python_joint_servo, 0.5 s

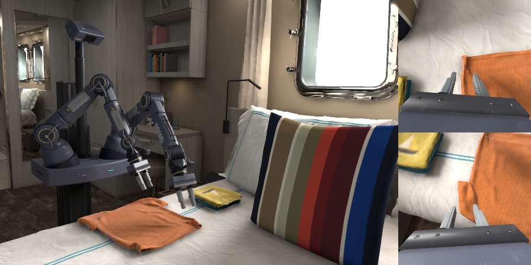R joints -68 66 -31 108 -11 0 41, 429 112 77, 47 17 -87, 35 -94 1, 40. L joints -13 65 -16 71 -12 15 6, 707 126 71, 54 -8 -84, -14 -99 0, 40. Torso joints 423. Base. Camera 1556 -658 548, -71 69 -15, 70 72 3
right.servo_j([-1.186, 1.144, -0.537, 1.884, -0.183, 0.008, 0.722])
right.gripper.move(0.040)
left.servo_j([-0.228, 1.133, -0.285, 1.232, -0.201, 0.258, 0.109])
left.gripper.move(0.040)
torso.move(0.423)
base.move(0.000, 0.000, 0.000)

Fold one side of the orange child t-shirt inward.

right.servo_j([-1.180, 1.213, -0.529, 1.844, -0.165, -0.015, 0.734])
left.servo_j([-0.210, 1.192, -0.280, 1.177, -0.199, 0.251, 0.108])
